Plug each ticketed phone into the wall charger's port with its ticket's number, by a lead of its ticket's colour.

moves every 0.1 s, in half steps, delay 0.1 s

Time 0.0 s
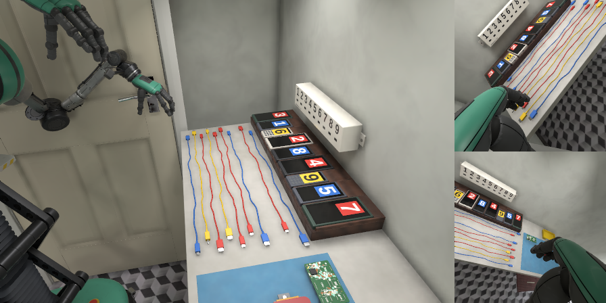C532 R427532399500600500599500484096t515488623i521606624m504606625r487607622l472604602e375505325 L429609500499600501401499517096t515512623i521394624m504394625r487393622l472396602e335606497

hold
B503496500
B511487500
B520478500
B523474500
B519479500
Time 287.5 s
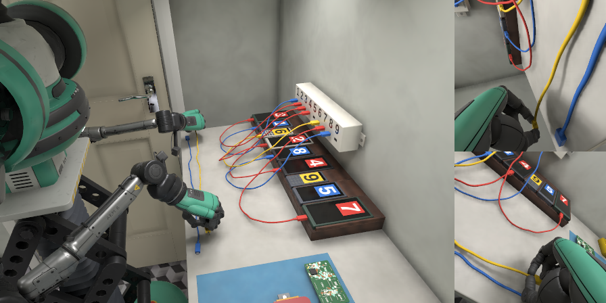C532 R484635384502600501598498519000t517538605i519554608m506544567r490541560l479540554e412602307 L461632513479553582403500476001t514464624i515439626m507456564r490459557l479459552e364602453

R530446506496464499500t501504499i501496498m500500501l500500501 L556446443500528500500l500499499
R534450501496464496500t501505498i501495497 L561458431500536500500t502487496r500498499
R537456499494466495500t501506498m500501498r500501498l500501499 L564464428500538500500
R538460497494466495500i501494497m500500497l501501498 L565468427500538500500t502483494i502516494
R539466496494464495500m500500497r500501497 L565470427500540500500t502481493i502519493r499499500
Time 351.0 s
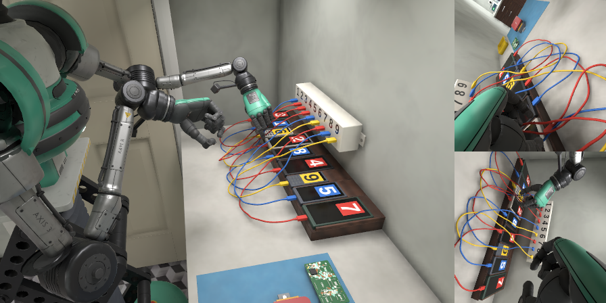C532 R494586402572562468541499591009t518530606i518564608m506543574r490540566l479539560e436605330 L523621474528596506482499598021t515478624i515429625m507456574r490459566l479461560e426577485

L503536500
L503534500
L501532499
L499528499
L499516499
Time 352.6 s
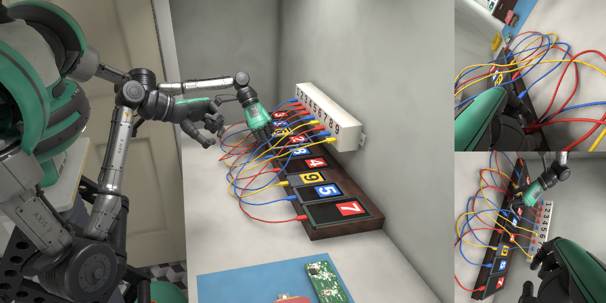C532 R494586402572562468541499591009t518530606i518564608m506543574r490540566l479539560e436605330 L523632474528596506482499598007t515469624i515438626m507456574r490459566l479461560e428579482

Lt500496500i500502500
Lt500496500i500500499
Lt500495500
Lt500495500
Lt500495500
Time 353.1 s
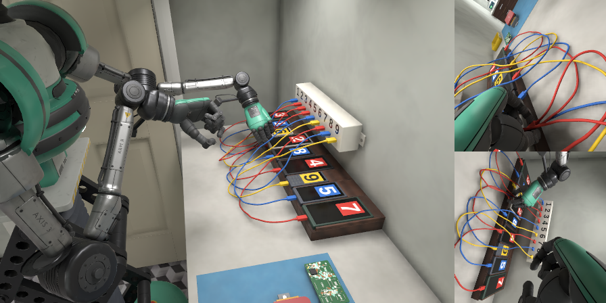C532 R494586402572562468541499591009t518530606i518564608m506543574r490540566l479539560e436605330 L523632474528596506482499598002t515464625i515439625m507456575r490459566l479461560e428579482

Lt501493498i501505499
L501500499t502480492i503519493m500500497r500500498l500500498
L506500500t504468484i506532485r500500497
L511500502t505465481i507535482m500500497l501500497
L516498504m500500497r500500497
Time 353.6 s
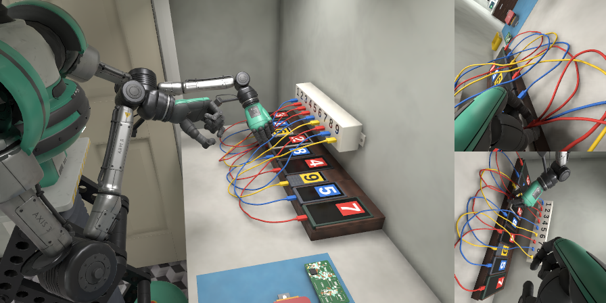C532 R494586402572562468541499591009t518530606i518564608m506543574r490540566l479539560e436605330 L523632474528596506482499598000t516460624i516440625m507456572r490459564l479461558e428579482

L520498505m500500497r500500497l501499498
Lm500500497l500500498
Lm500500497r500500497l500500498
hold
Lm500500497r500500497l500499498
hold
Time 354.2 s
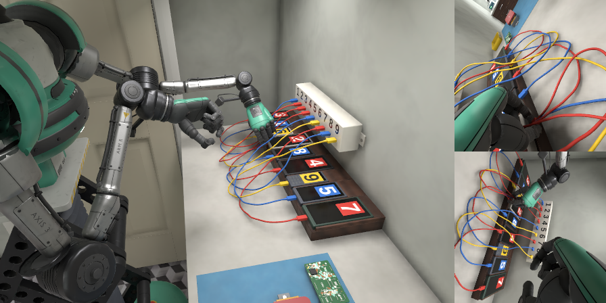C532 R494586402572562468541499591009t518530606i518564608m506543574r490540566l479539560e435605330 L525632474528596505483499599000t520459624i516440625m507456567r491460559l479460554e431577480

Lm500500497r499499498l500499498
Lt500469483i506533483m500500497l500499498
L509500502t499471485i505531485m500499498r500499499
L504500501t499473486i505529486r500499499l500499499
L500500500500498497500t499474487i505528487
L496500499t499475488r500499499
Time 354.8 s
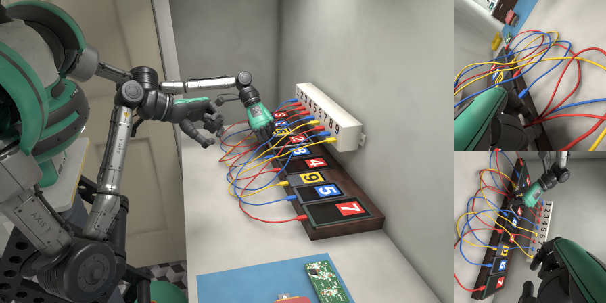C532 R494586402572562468541499591009t518530606i518564608m506543574r490540566l479539560e436605330 L524632474528596506483499599000t520459624i516440625m507455563r490459557l478458551e430578481

Li505527488r500499499
Lt500475489
Lt500476489i505526489
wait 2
L501500501500504500500
L504498504500510500500
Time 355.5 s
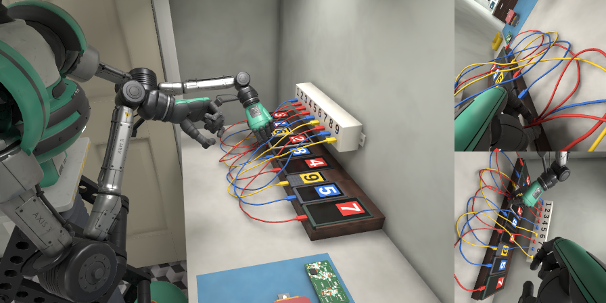C532 R494586402572562468541499591009t518530606i518564608m506543574r490540566l479539560e436605330 L524632474529596506482499598000t518460624i515439625m507455563r490457556l478458551e429579481

L506498505500510500500
L506500505500510500500
L503500506
L500500503
L499500501
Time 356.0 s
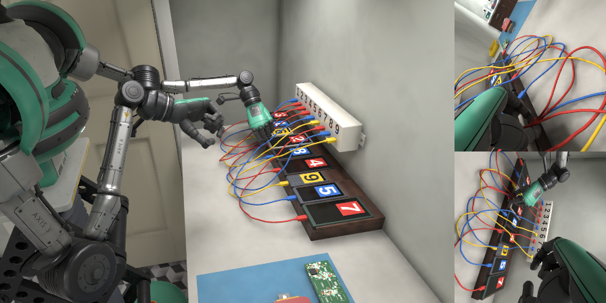C532 R494586402572562468541499591009t518530606i518564608m506543574r490540566l479539560e435605330 L524632475529596503490500600000t519460624i515439625m507455563r490457556l478458551e432576480

hold
hold
hold
hold
hold
Lt500478490i505525489
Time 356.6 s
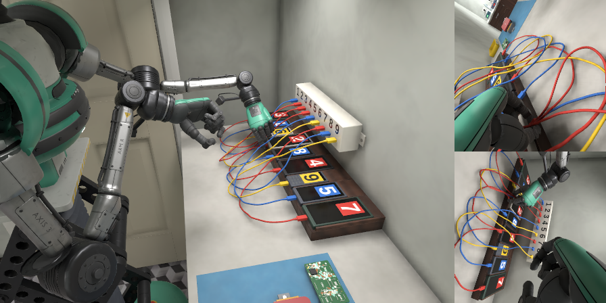C532 R494586402572562468541499591009t518530606i518564608m506543574r490540566l479539560e436605330 L524632475529596503490500600000t518460624i515439626m507455563r490457556l478458551e431577481

Lt499488495i503516494m500500502r500501502l500501501
Lt498506499i501500498m500502507r500501503l501502505
Lt497517501i500491500m499501506r500501506l500501506
Lt497518500i499489500m499501508r500501505l500501504
Lt498514501i499490501
Lt499505500i499496500m500501504r500500502l500500502
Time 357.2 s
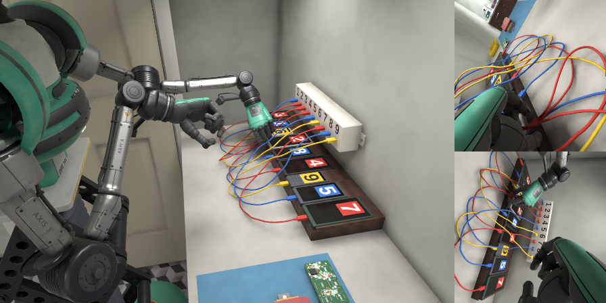C532 R494586402572562468541499591009t518530606i518564608m506543574r490540566l479539560e436605330 L524632475529596503490500599014t516473624i516432625m506456570r490459561l478460556e431577481

Lm500500502r500500502
Li500501500
Lr500500502
Lr500500502l501501501
L499498499500496500500
L496498496500490500500
L496498496500488500500
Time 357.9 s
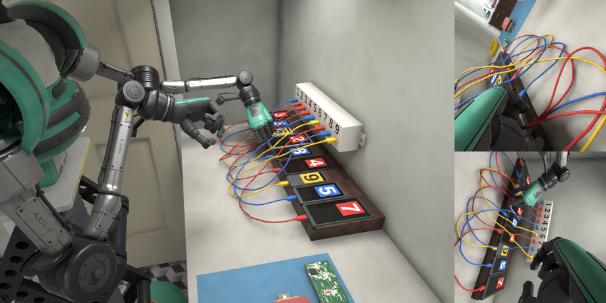C532 R494586402572562468541499591009t518530606i518564608m506543574r490540566l479539560e436605330 L524632475529596504489500599021t515478624i515428625m506457574r490459566l479460559e431577481

L497498494500490500500
hold
hold
hold
L493500499501502490500t500497500i500503500
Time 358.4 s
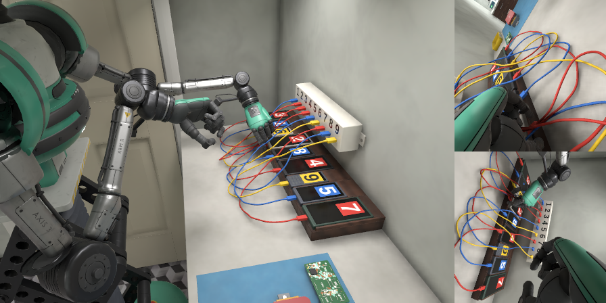C532 R494586402572562468541499591009t518530606i518564608m506543574r490540566l479539560e436605330 L523632474529596506482499598021t515478624i515428625m506457574r490459566l479461559e428579482

L486502498502506480500t500491500i500509500
L477502498505508472500t500489500i500512500
L476502497506508467500t500489500i501512500
L479504497503508470500t500497500i500506500
L486502498502506477500t500497500i500504500
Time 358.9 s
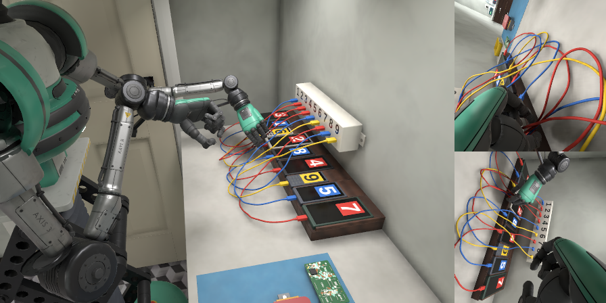C532 R494586402572562468541499591009t518530606i518564608m506543574r490540566l479539560e436605330 L520632474546588507487499599005t515468624i516440626m506457574r490459566l479461559e416585485

L493502499501504487500i500504499
Lt501488496i502514495m500500498r500500498l500500499
Lt502478492i504523490m500500497r500500497l500500497
Lt503479492m500500497
Lt502487495i503514494m500500497r500500497l501499497
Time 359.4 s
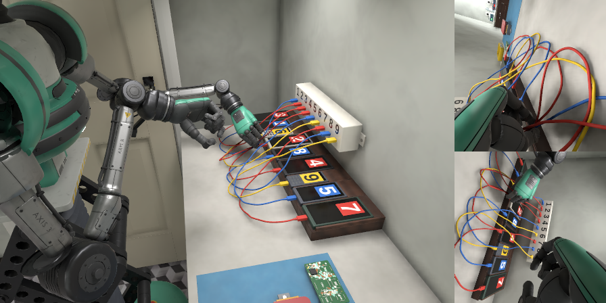C532 R494586402572562468541499591009t518530606i518564608m506543574r490540566l479539560e436605330 L519633473556583506490500600000t515462623i517446625m506457573r490459564l479461558e411587485

Lt501488496i501513495m500500497r500500497
Lt500490497i500512496m500500497l501499498
Lt500492497i500510496m500500497r500500497l500500498
Lt501493498i501509497m500500497l500500498
Lt500495499i500507498m500500497r499499497l500500498
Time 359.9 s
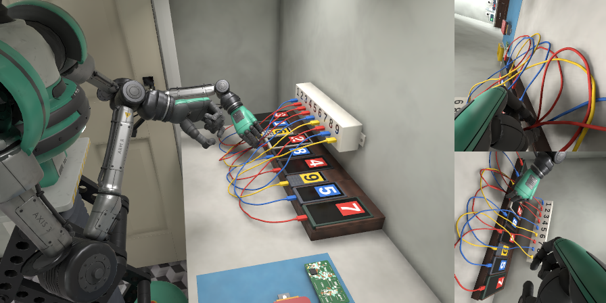C532 R494586402572562468541499591009t518530606i518564608m506543574r490540566l479539560e436605330 L519633473556583506490500600000t515462624i517446625m506456568r491459560l479459554e411587485

Lt500497500i500504499m500499498r499499499l500499499
L506498500t500498500i500503499m500499500l500500501
L513500498503500500500m500500502r500500502
L518500501m500501504r500500503l500501503
L519500504t500498499i500503499r500500503
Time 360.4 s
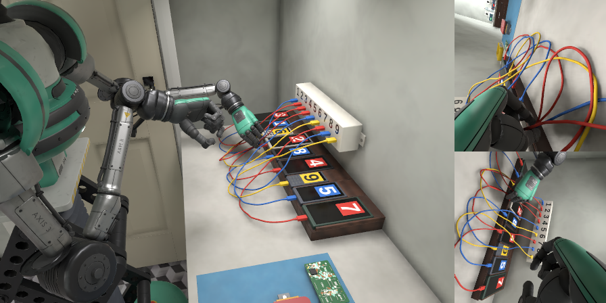C532 R494586402572562468541499591009t518530606i518564608m506543574r490540566l479539560e436605330 L520633473556583506490499600000t516464625i516446625m506456567r490459559l478459554e412587485

L513500504i500502500m500500503r500500503l501501503
Lm500500503
Lt497499500r500500502
Ll500500501
Lm500500501
Lr500500501l500500501
L510498504
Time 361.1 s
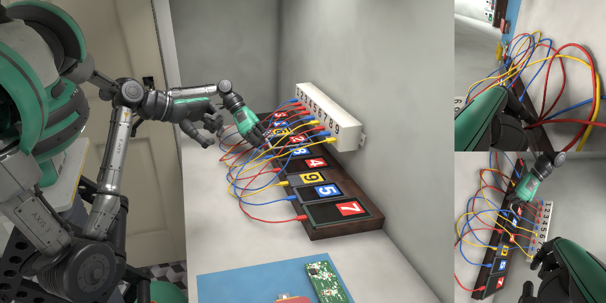C532 R494586402572562468541499591009t518530606i518564608m506543574r490540566l479539560e435605330 L520633473555583506491499600000t518464624i516446626m506457572r490459564l479461558e413587484

L514498505m500500501
L519498506
L523496508
L526496507
L526498507
hold
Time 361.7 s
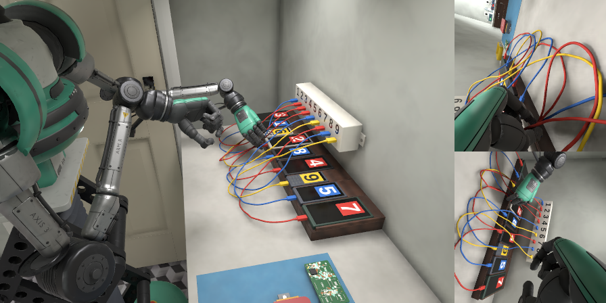C532 R494586402572562468541499591009t518530606i518564608m506543574r490540566l479539560e435605330 L522632474555583506491499600000t520465625i516442627m506457573r490459564l479461558e415586484

hold
L501498501
hold
hold
hold
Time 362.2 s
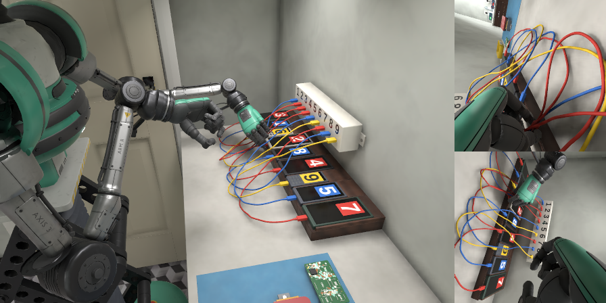C532 R494586402572562468541499591009t518530606i518564608m506543574r490540566l479539560e436605330 L524632474556583506490499600001t516466625i516443627m506457573r490459564l479461558e417586483

L493500499
L481500496
L476500494
L476500494
hold
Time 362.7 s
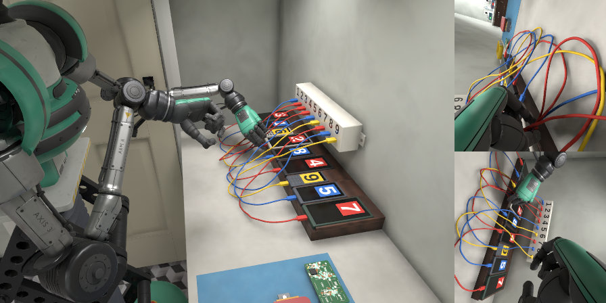C532 R495586402572562468541499591009t518530606i518564608m506543574r490540566l479539560e436605330 L522632473556582507490499599002t514466625i516443627m506457573r490459564l479461558e413587484

hold
L499500499t501496499
hold
Lt501495499i501505499
L499498499t501489497i502511496m500500499
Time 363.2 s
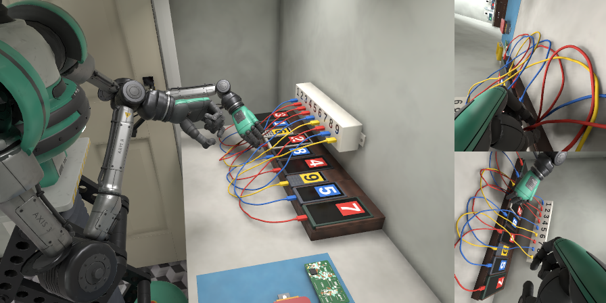C532 R494586402572562468541499591009t518530606i518564608m506543574r490540566l479539560e435605330 L520633473556583507490499600000t515465625i516445626m506457573r490459564l479461558e412587485

L499496499t502483494i503518493m500500497r500500497l500500498
Lt502478492i504522490
Lm500500497l501499498
Lt502479492m500500497r500500497l501499498
Lm500500497l501499498
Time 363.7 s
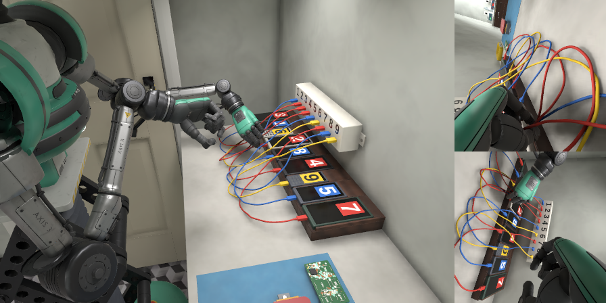C532 R494586402572562468541499591009t518530606i518564608m506543574r490540566l479539560e436605330 L520632473556583507490499600000t515462624i516447626m506457570r490459562l478460556e411587485

Li504522490m500500497r500500497l500500498
hold
Lm500500497r500499497l500500498
hold
hold
L504500501m500499499r499499499l500499499
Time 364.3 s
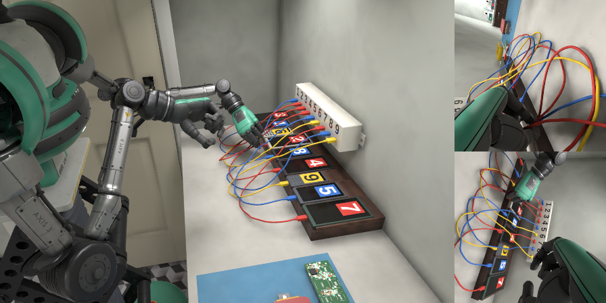C532 R494586402572562468541499591009t518530606i518564608m506543574r490540566l479539560e436605330 L520632473556583507490499600000t515462624i517447626m506457564r490458557l479460552e411587485

L509498502
L510498504
L513498504499500499500t502475489i505526487m500499499r500499499
Lt503471486i506530484
Lt503467483i507534480
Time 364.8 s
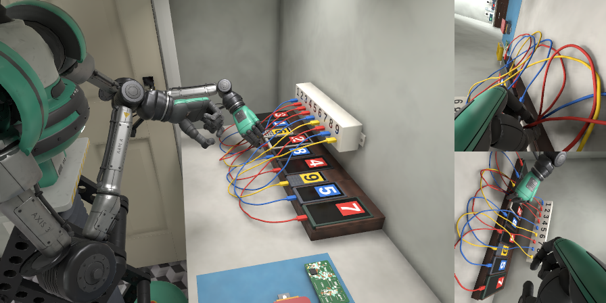C532 R494586402572562468541499591009t518530606i518564608m506543574r490540566l479539560e435605330 L520632473556583506491499600000t517461624i517447626m506455563r490457556l478458551e413587484

L510498504t503464480i508537477
Lt504461477i509540473
Lt504460475i509542471
hold
L511498502t504460476
L516498504
L520496505
L521496506
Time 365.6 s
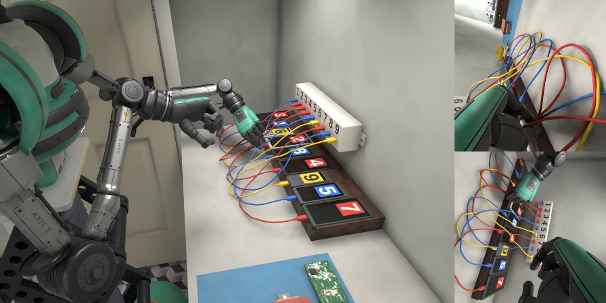C532 R494586402572562468541499591009t518530606i518564608m506543574r490540566l479539560e436605330 L520632473555583505491499600000t518459623i517446626m506455563r490457556l478458551e414587484

L526498507
hold
hold
L524498506
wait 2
L510498501t502465480i508541475
L500498497t502468483i507538478
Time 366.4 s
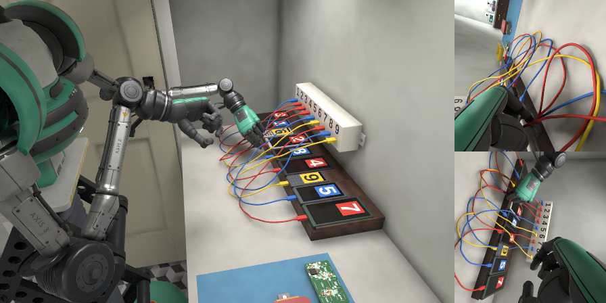C532 R493586402572562468541499591009t518530606i518564608m506543574r490540566l479539560e435605330 L521632474555583505491500600000t518459623i517446626m506455563r490457556l478458551e415586484

L500500497t501471485i506535481
Lt502472486i507533482
L501498499t502473487i506532483
Li506531484
L500500500500500500500t502474488i506530485
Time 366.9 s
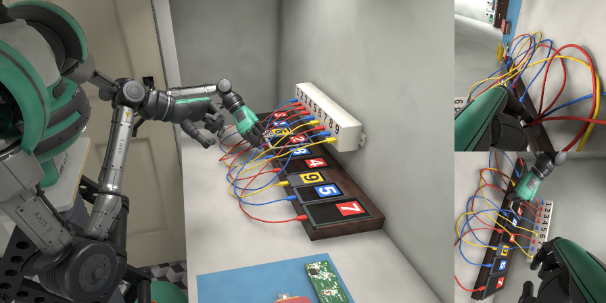C532 R494586402572562468541499591009t518530606i518564608m506543574r490540566l479539560e436605330 L520632473556583506491499600000t517460624i516446626m506455563r490457556l478458551e412587485

hold
hold
hold
hold
Lt501481492i504522490m500501502r500500502l500500501
Lt500499498i501502497m500501507r500503503l501502503
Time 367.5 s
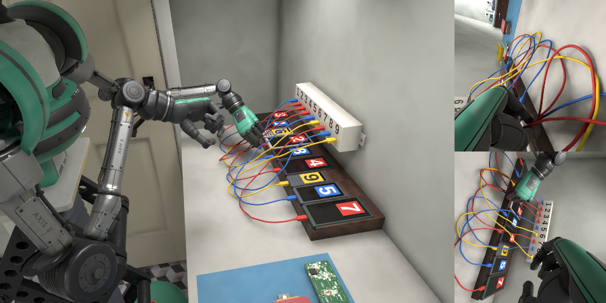C532 R494586402572562468541499591009t518530606i518564608m506543574r490540566l479539560e436605330 L520632473556583506491499600000t516460624i516446626m506455563r490457556l478458551e412587485

Lt499515500i499484499r500502506l501502506
Lt499518500i498481499m500501506r500502508l500501504
Lt499518501i498481500m500500503l500500503
Lt499508500i499492500m500500502r500500504l500500502
Lt500502500i500499500m500500502
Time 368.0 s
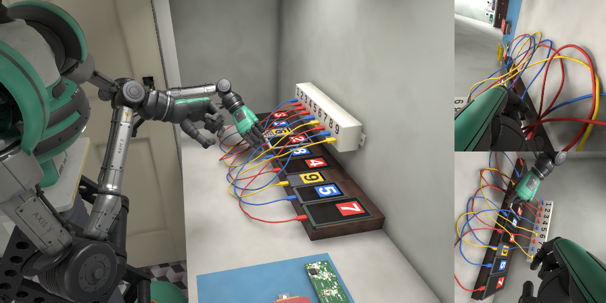C532 R494586402572562468541499591009t518530606i518564608m506543574r490540566l479539560e436605330 L520632473556583506491499600022t515479624i515427625m506456571r490460565l478460557e412587485

Lm500500502l501500502
Lm500500502
Lm500500502
L497498500
L494498500
hold
L499498501
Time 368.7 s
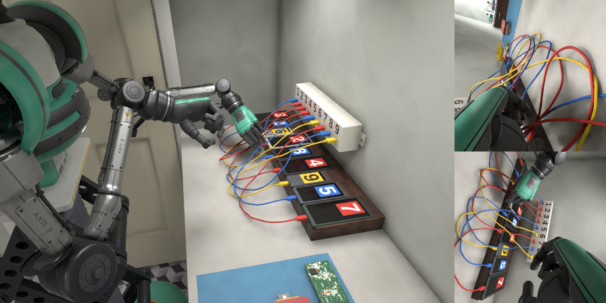C532 R494586402572562468541499591009t518530606i518564608m506543574r490540566l479539560e436605330 L519632473556583506491499600022t515479624i515427625m506457574r490460566l479460559e411587485

L501486501500496503500
L504472501499492510500
L507460501499490513500
L504456501498490514500
L500446500498492511500
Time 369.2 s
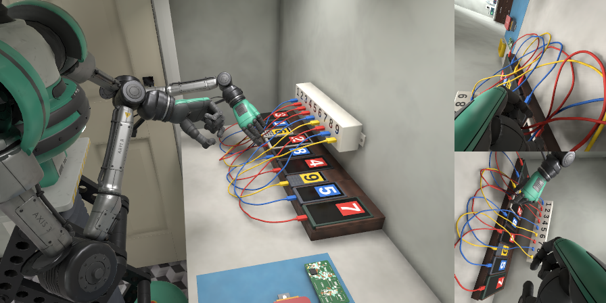C532 R494586402572562468541499591009t518530606i518564608m506543574r490540566l479539560e436605330 L520626474550586509485499599022t515479624i515427625m506457574r490460566l479460559e413585486

L494438500499496507500
L492432500499500504500
L490430499499500504500
L492434500499500504500
L492444500499500504500
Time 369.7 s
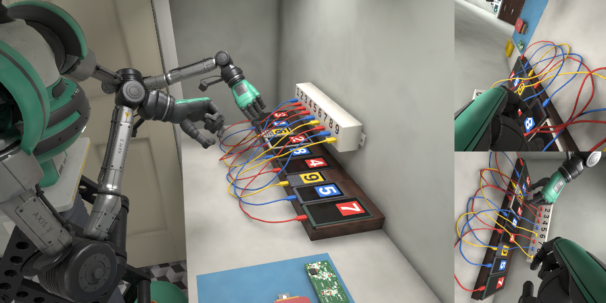C532 R494586402572562468541499591009t518530606i518564608m506543574r490540566l479539560e436605330 L518609474544589509482499598022t515479624i515427625m506457574r490460566l479460559e415581490

L496464499
L499486499
hold
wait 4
L503500500
hold
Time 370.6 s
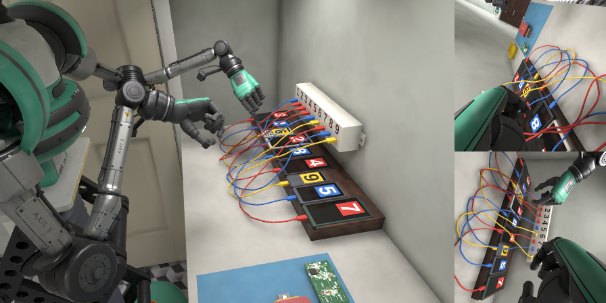C532 R494586402572562468541499591009t518530606i518564608m506543574r490540566l479539560e436605330 L517603474543590508482499598022t515479624i515427625m506457574r490460566l479460559e416578491

hold
hold
L473484505503494494500
L444466514505486486500
L419452520508480477500l500501500
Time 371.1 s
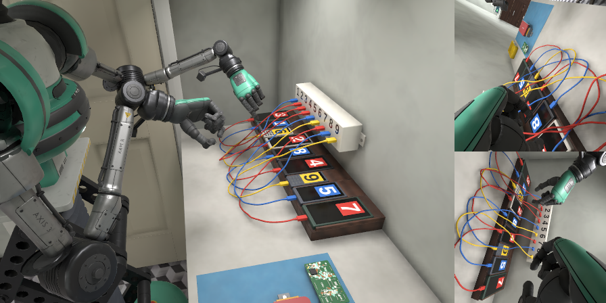C532 R495586402572562468541499591009t518530606i518564608m506543574r490540566l479539560e435605330 L516602474544589510481499598022t515479624i515427625m506457574r490460566l479460559e413579492

L406446522507478474500
L402442521509476473500
L406442519510476474500e369482507
L423450516509480478500
L441464514506484484500
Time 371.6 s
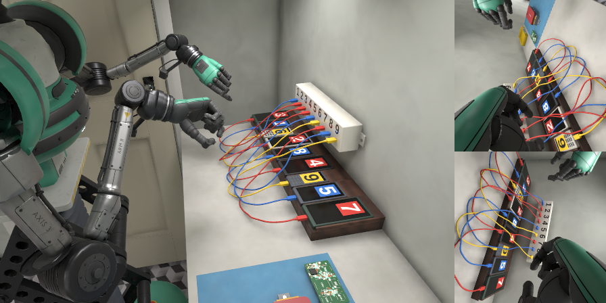C532 R494586402572562468541499591009t518530606i518564608m506543574r490540566l479539560e435604330 L493587480560575527461498592022t515479624i515427625m506457574r490460566l479461559e380576500

L466480510502490491500
hold
hold
hold
hold
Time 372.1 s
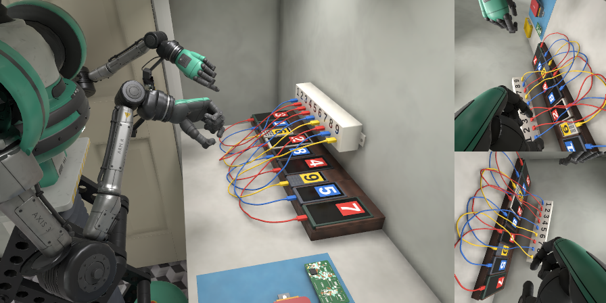C532 R494586402572562468541499591009t518530606i518564608m506543574r490540566l479539560e435604330 L485582482564570533454499589022t515479624i515427625m506457574r490460566l479461559e369577497

hold
hold
hold
hold
hold
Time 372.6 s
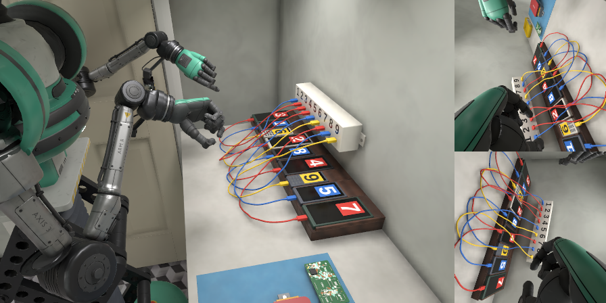C532 R494586402572562468541499591009t518530606i518564608m506543574r490540566l479539560e435604330 L485582482563570533454499589022t515479624i515427625m506457574r490460566l479461559e369577497

hold
hold
hold
hold
hold
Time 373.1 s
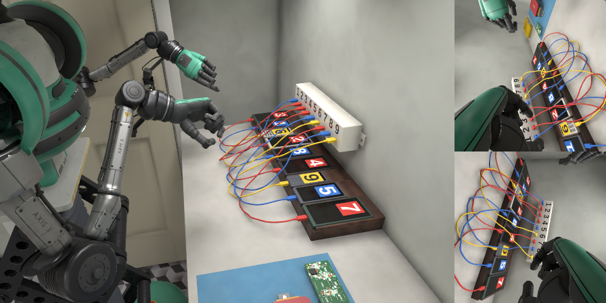C532 R494586402572562468541499591009t518530606i518564608m506543574r490540566l479539560e435604330 L485582482563570533454499589022t515479624i515427625m506457574r490460566l479461559e369577497

done
